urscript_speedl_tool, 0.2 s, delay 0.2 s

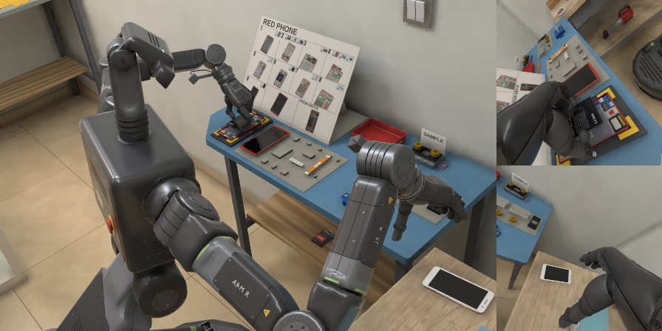R 238 746 756, 0 100 0, 89 0 46, 96, tips 15 -12 123, 21 106 124, 4 106 125, -13 107 122, -28 104 102. L -142 959 1496, 0 100 0, -66 0 75, 32, tips 16 -15 108, 16 -79 110, 6 -46 63, -11 -43 56, -22 -42 51. Base. Camera 993, -7 60 79, 99 12 0

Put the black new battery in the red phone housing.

speedl(in_tool([0.000, -0.002, -0.001, 0.00, 0.00, 0.00]), a=5) # right
rq_move(0) # right
set_thumb([0.000, 0.000, 0.000]) # right
set_index([0.000, 0.000, 0.000]) # right
set_middle([0.000, 0.000, 0.000]) # right
set_ring([0.000, 0.000, 0.000]) # right
set_little([0.000, 0.000, 0.000]) # right
speedl(in_tool([0.001, 0.007, 0.019, -0.01, -0.01, -0.02]), a=5) # left
rq_move(210) # left
set_thumb([0.000, 0.000, 0.000]) # left
set_index([0.000, 0.000, 0.000]) # left
set_middle([0.000, 0.000, 0.000]) # left
set_ring([0.000, 0.000, 0.000]) # left
set_little([0.000, 0.000, 0.000]) # left
set_base([0.000, 0.000, 0.00])
